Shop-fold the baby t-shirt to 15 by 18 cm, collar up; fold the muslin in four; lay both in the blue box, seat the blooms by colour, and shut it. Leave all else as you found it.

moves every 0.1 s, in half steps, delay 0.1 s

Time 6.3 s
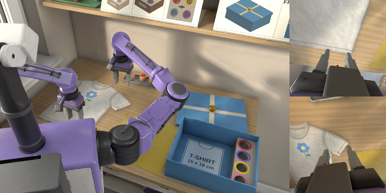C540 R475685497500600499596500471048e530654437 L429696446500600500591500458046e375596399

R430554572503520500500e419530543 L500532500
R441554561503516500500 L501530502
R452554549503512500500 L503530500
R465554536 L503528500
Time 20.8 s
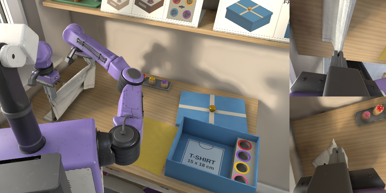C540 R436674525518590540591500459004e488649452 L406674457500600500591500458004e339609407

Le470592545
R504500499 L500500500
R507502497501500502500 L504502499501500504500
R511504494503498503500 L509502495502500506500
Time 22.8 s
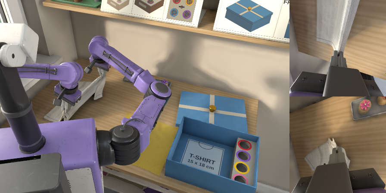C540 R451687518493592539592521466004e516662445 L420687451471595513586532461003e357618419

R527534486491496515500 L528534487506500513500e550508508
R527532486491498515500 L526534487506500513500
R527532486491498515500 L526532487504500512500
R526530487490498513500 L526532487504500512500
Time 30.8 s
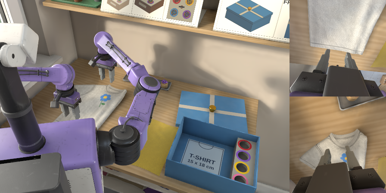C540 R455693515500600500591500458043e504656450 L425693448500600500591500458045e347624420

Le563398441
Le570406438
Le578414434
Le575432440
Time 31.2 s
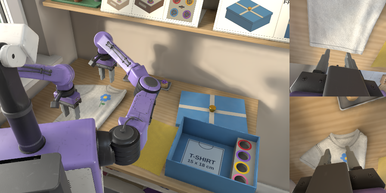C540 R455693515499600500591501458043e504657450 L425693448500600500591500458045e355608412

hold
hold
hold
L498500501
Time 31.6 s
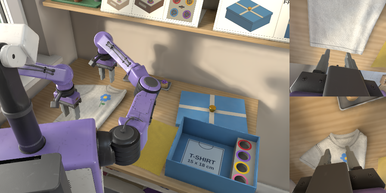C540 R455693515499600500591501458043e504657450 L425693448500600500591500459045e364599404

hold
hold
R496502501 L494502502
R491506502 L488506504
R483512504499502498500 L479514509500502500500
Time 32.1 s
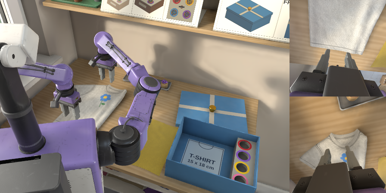C540 R455693515499600500591501458043e504657450 L424693449500600500591500459045e364599404

R475520505 L470520511
R469524507500504500500 L464526513500504500500
R465530508500504500500 L460528517500504500500
R465532508 L460532517
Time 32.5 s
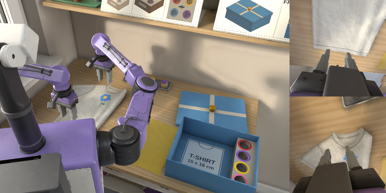C540 R451696516500600500590500457043e501657450 L420696450500600500591500457045e362600405

R467532506 L464532516500504500500
R474532506500502500500 L470532511
R481530505 L479530509
R488530504e486522499 L487530506
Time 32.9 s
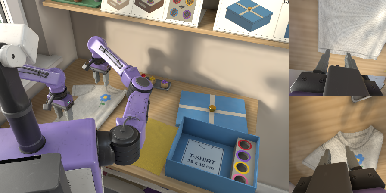C540 R446701517500600500590500456043e497658451 L415701453500600500590499456045e360602407

R493530503e490518500 L491528505
R494528502e494516499 L494528502
R496526501e497512500 L496526501
R496520501e497514497 L496522501
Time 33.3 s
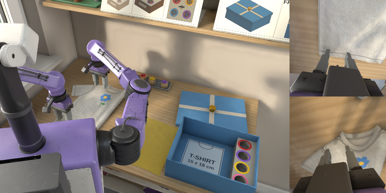C540 R445706518500600499590500456043e495661451 L413706453500600500590500456045e359604409

R498516501e499510498 L498518501
R500514500 L500514500
R500514500 L500514500
R500512500 L500510500
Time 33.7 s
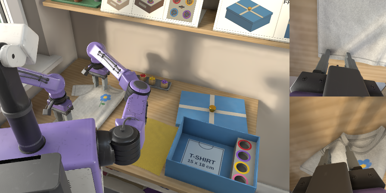C540 R445708518500600500590500456043e494663451 L413708453500600500590500456045e360605410

R500508500 L500508500
hold
hold
R502504499500500500496 L502504499500500500495
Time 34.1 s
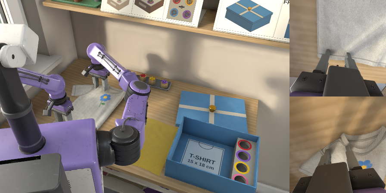C540 R445709518500600500590500456043e494663451 L413709453500600500590500456045e360605410

R504504499500500500490 L503504497500500500490
R506504498 L506504498
R507502497500500500497 L507504497500500500495
R507502497 L509504495
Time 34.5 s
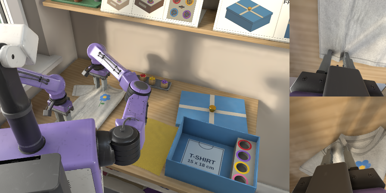C540 R445709517500600500590500456030e495663451 L414709453500600500590500456030e361605410

R507504497500500500495 L507504497500500500496
R507504497 L507504497
R507504497500500500496 L507504497500500500495
R509502498 L509504495
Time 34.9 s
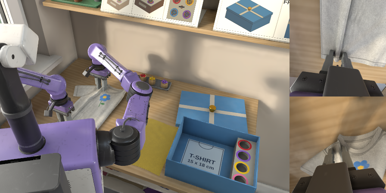C540 R446709517500600500590500456021e497663451 L415709453500600500590500456021e361605410

R509502498500500500495 L509504495500500500496
R509502498 L509504495
R507504497500500500496 L507504497500500500495
R507504497 L507504497
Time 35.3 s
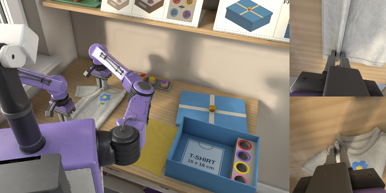C540 R447709517500600500590500456012e498663450 L416709452500600500590500456012e362605410

R507504497500500500497 L507504497498500501497
R507502497 L507504497
R507504497499500498495 L507504497497500500495
R507504497 L508504494499500498500
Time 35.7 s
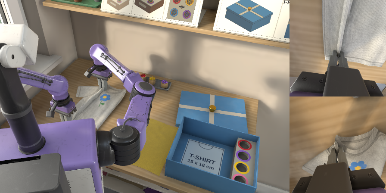C540 R448709516500600500590500456005e500663450 L417709452500600500590500456004e363605410

R506504498 L506504495
L506504495
R504504499500500500500
hold
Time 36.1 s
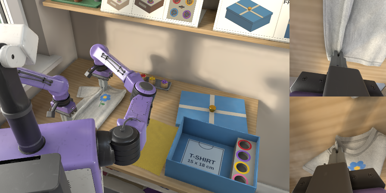C540 R449709516500600500590500456005e500663450 L417709451500600500590500456004e363605410

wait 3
R503502500 L502502499
R503498500 L502500499
R506494501 L503494497
R507488499502500499500 L506490498
R506482498 L507484497
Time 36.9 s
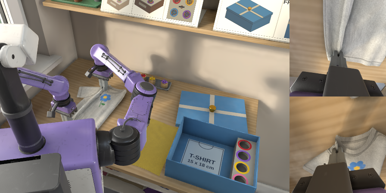C540 R450708516500600500590500456005e501663450 L418708451500600500590500456004e363604409

R507478497503500497500 L507480497
R509476495506500498500e514494499 L509476495
R511476494507500497500e517498496 L511474494
R517472492509500495500 L517472492
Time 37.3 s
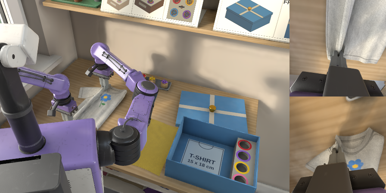C540 R451705515501600502590500456005e503662449 L419705451500600500590500456004e364603408

R521470491513500494500 L520468489
R527466489515500493500 L526466487
R528462487518500491500 L527464486
R531460488520500489500 L531462485
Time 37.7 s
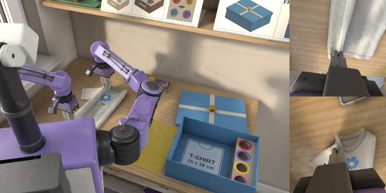C540 R454701514504600509590500456005e508660448 L422701449500600500590500456004e365601406

R533460486520500489500 L533462484
R534462485520500489500e543490483 L533460484e511490488
R534462485518500491500e540492483 L533462484e511492488
R531462485517500492500 L531462485e511492488
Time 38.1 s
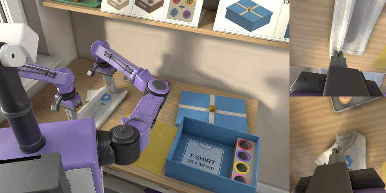C540 R459695512509598519590500456004e515658446 L427695447500600500590500456004e367599404

R530464486515500493500 L529464485e513492487
R531464485513500494500 L530464483e513490487
R531464485511500494500 L530464483e514490489
R534462485511500494500 L535462482e516490487
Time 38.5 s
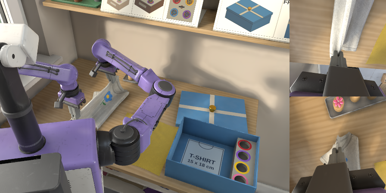C540 R463690510512596526590500456004e519657444 L431690445500600500590500456004e368598403

R536460484511500494500 L535460482e518490488
R536460484511500494500 L535460482e518492488
R537460483511500494500 L535462482
R536462484511500494500 L535462482
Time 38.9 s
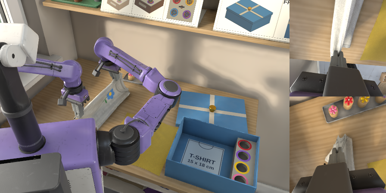C540 R468684507515594532590500456004e525654441 L436684442500600500590500456004e371596400

R534464485509500495500 L535464482
R531466485509500495500 L533466484
R530470486507500497500 L529468485
R527472489507500497500 L526472487
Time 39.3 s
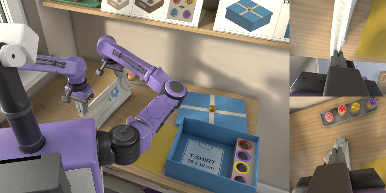C540 R473678505518592536590500456004e529652438 L441678439500600500590500456004e374595398

R522476490 L521476491
R518482493503500497500 L517482492
R512486496503500497500 L512488493
hold
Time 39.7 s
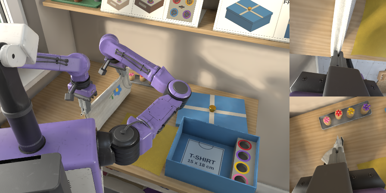C540 R477675503519590538590500456004e532651436 L445675438500600500590500456004e375595397

L503496497
hold
hold
hold
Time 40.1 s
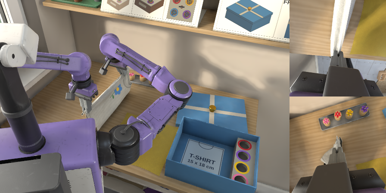C540 R477674503519590539590500456004e532651436 L445674438500600500590500456004e376595397

hold
hold
hold
hold
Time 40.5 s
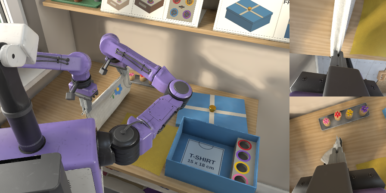C540 R477674503519590539590500456004e532651436 L445674438500600500590500456004e376595397

hold
hold
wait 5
Le511494488
L499500498e524488473
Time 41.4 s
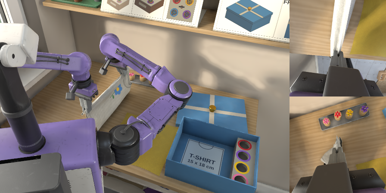C540 R477674503519590539590500456004e532651436 L445674438500600500590500456004e376595397

Le536482458
hold
hold
hold
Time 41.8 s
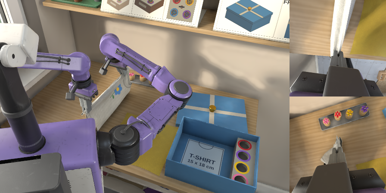C540 R477674503519590539590500456004e532651436 L445674438500600500590500456004e380592392

R500500500
hold
hold
hold
hold
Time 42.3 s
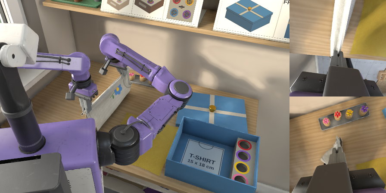C540 R477674503519590539590500456004e532651435 L445674438500600500590500456004e380592392

R498500501 L498500501
R497502503 L496502501499500498500
R493504503499502498500 L493504503497500497500e481504515
R488506504497502497500 L488506504497500493500e471506521
R485508507496502495500 L485508507495500491500e465506523
R482510509496502495500 L482510507494500489500e464506522
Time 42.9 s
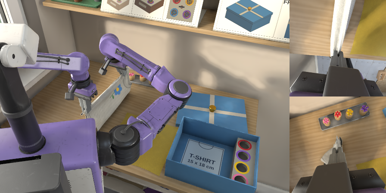C540 R477675503520590538589499455004e530650437 L444675438502600499590497456004e377593394

R482512509496502495500 L482512507494500489500e464506519
R482512509496504495500 L482514507494500489500
R481514508495504494500 L481516508494500487500
R481516508495504494500e468502521 L481518508493500485500
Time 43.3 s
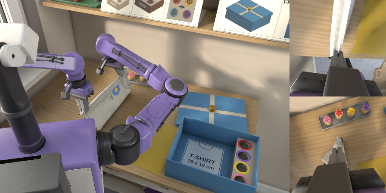C540 R474677505523591536589496454004e527650439 L442677439508600496589491456004e372594397

R479522509492504493500e470508520 L479522509492500483500
R479526509491504495500 L478526510491500482500
R478530510488504494500 L478530510489500480500
R478534510487504493500 L478534510489500480500
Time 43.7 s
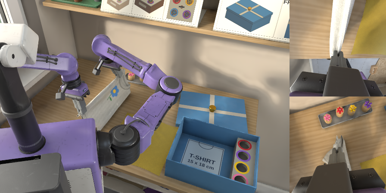C540 R471679506526591532588492452004e523651442 L439679441515599493588483456004e367595399

R476536512487504493500 L476534512491500479500
R475536510487504493500 L476536512491500479500e452528523
R478534510485504494500 L478534510491500479500e454530522
R478534510485504494500 L478534508489500480500
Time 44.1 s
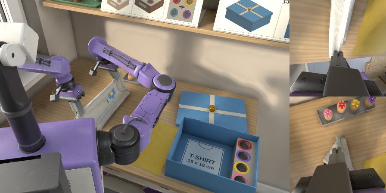C540 R467685508530592524586485451004e516651445 L435685443526596487586470457004e358600405

R479532509486504496500 L479532509489500480500
R478532508485504497500 L479532509491500482500
R481530508485504497500 L479532509491500482500
R482530507483502495500 L481532508492500483500
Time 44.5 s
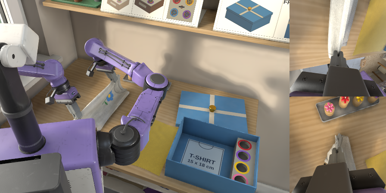C540 R464690509533593516584479451004e510651448 L432690444536592482582460459004e351605408

R482530507483502495500 L482530507492500483500
R482530507483502495500 L482530507492500483500
R482530507483502498500 L483528508493500485500
R481528508484502500500 L481528508493500485500
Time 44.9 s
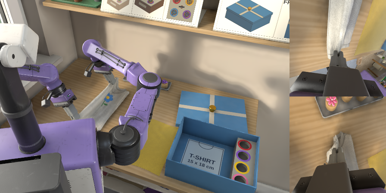C540 R462695510535594507583473452004e503652450 L430695445543587478578452461004e346610411

R481526508486502501500 L481526508
R481524508487500503500 L481524508497500493500
R481520508488500504500 L479522509
R479520509488500504500 L480520511
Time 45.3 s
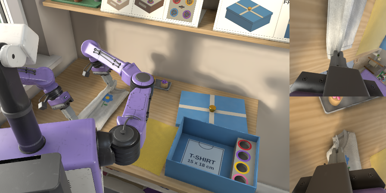C540 R459699511534594500583470454004e497653451 L427698447548584476576446463004e342614413

R478518510489500506500 L480520511501500502500
R478518510492500506500 L478518510503500503500
R478516510493500508500 L478516510502500506500
R478516508493500508500 L478514510503500507500
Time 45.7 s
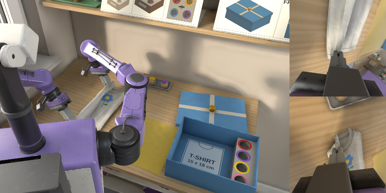C540 R456701513531595495584470455004e493654452 L424701448548584476576446462004e341616413

R479514509493500508500 L479512509503500507500
R479512509493498508500 L479512509505500509500
R481510508496498508500 L479510509505500509500
R481508508499498508500 L479510509506500511500
